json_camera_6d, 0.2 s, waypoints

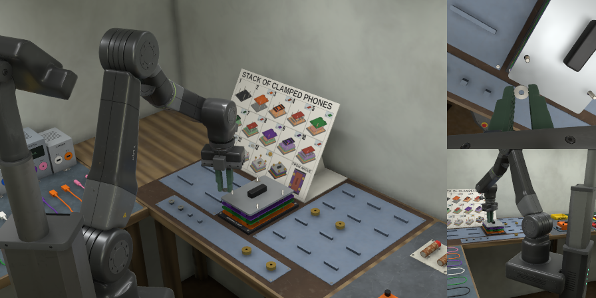R 4 104 1786, 6 88 47, 96 8 -26, 16. Camera 1038, -7 -88 -47
{"arm": {"position": [0.004, 0.104, 1.786], "rotation": [0.264, -0.472, 0.841, 0.963, 0.076, -0.260], "gripper": 0.016}}

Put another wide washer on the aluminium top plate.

{"arm": {"position": [0.056, 0.100, 1.788], "rotation": [0.396, -0.460, 0.795, 0.916, 0.131, -0.380], "gripper": 0.000}}
